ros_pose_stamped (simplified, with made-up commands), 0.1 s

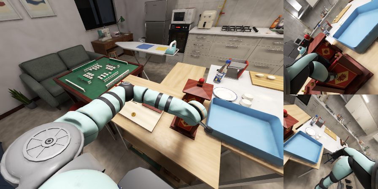R 378 -323 427, -1 0 -100, 92 -40 -1, 81, tips 13 -10 103, 18 89 104, 3 90 105. L 491 6 138, 4 3 -100, -100 2 -3, 2, tips 13 -31 105, 18 -45 106, 3 -45 106. Base. Head 33 38. Camera 122 45 610, 59 43 -68, 54 -84 -6
right_pose: {position: {x: 0.3785, y: -0.3230, z: 0.4271}, orientation: {x: -0.837, y: -0.547, z: 0.002, w: 0.002}}
right_gripper: {position: 0.0806}
right_thumb: {thumb_x: 0.0126, thumb_y: -0.0103, thumb_z: 0.1033}
right_index: {index_x: 0.0178, index_y: 0.0890, index_z: 0.1043}
right_middle: {middle_x: 0.0034, middle_y: 0.0896, middle_z: 0.1053}
left_pose: {position: {x: 0.4910, y: 0.0059, z: 0.1378}, orientation: {x: -0.699, y: 0.715, z: -0.002, w: 0.022}}
left_gripper: {position: 0.0018}
left_thumb: {thumb_x: 0.0130, thumb_y: -0.0308, thumb_z: 0.1047}
left_index: {index_x: 0.0182, index_y: -0.0451, index_z: 0.1059}
left_middle: {middle_x: 0.0033, middle_y: -0.0451, middle_z: 0.1055}
base: {forward: 0.0000, left: 0.0000, turn_left: 0.000}
head: {pan: 0.573, tilt: 0.663}

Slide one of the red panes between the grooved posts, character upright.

right_pose: {position: {x: 0.3785, y: -0.3232, z: 0.4271}, orientation: {x: -0.837, y: -0.547, z: 0.002, w: 0.002}}
left_pose: {position: {x: 0.4916, y: 0.0057, z: 0.1452}, orientation: {x: -0.699, y: 0.715, z: -0.002, w: 0.022}}
left_gripper: {position: 0.0058}
left_thumb: {thumb_x: 0.0127, thumb_y: -0.0295, thumb_z: 0.1045}
left_index: {index_x: 0.0182, index_y: -0.0481, index_z: 0.1059}
left_middle: {middle_x: 0.0033, middle_y: -0.0481, middle_z: 0.1055}
base: {forward: 0.0000, left: -0.0001, turn_left: 0.000}
head: {pan: 0.571, tilt: 0.661}
